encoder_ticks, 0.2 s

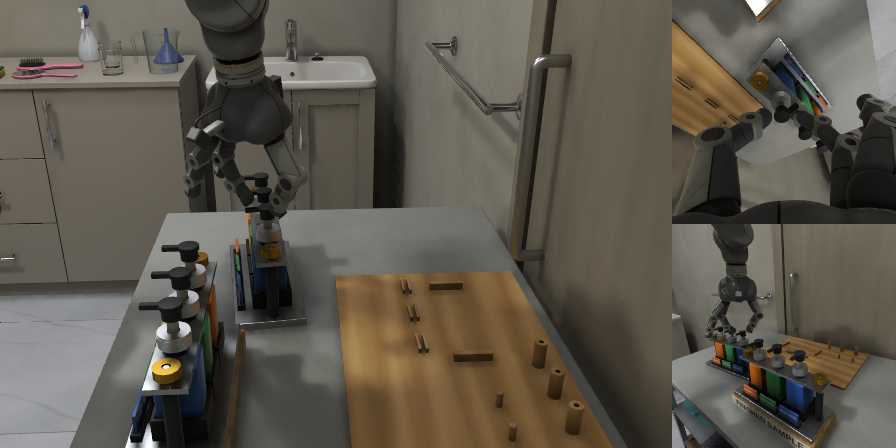R joints -21 19 11 120 0 40 -145, 456 291 175, 3 21 -98, -92 38 6, 33, tips 0 -28 175, 30 102 173, 0 28 177, -30 102 173. Torso joints 832. Camera 748 -539 537, -20 89 -42, 98 22 0
1804,2262,2171,3409,2050,2506,403,33,0,-28,175,30,102,173,0,28,177,-30,102,173,832

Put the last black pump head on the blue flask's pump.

1768,2190,2153,3424,1962,2605,450,81,0,-57,176,30,120,161,0,55,179,-30,121,160,832
